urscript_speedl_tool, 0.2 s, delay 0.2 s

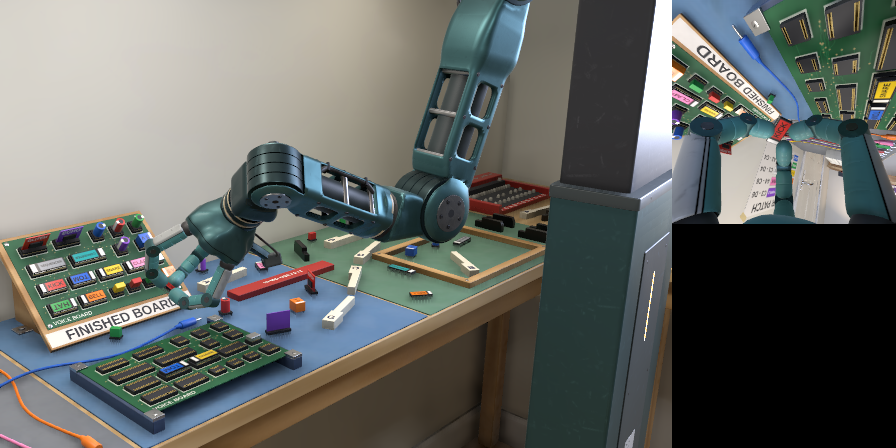R -221 383 966, -67 74 -2, -5 -7 -100, 17, tips 0 -21 136, 13 8 137, -13 7 136. Base. Camera 469, 1 28 96, 100 -2 0

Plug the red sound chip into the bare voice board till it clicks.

speedl(in_tool([-0.031, 0.195, 0.072, -0.29, 0.95, -1.15]), a=5)
rq_move(233)
set_thumb([0.000, 0.000, 0.000])
set_index([0.000, 0.000, 0.000])
set_middle([0.000, 0.000, 0.000])
set_base([0.000, 0.000, 0.00])
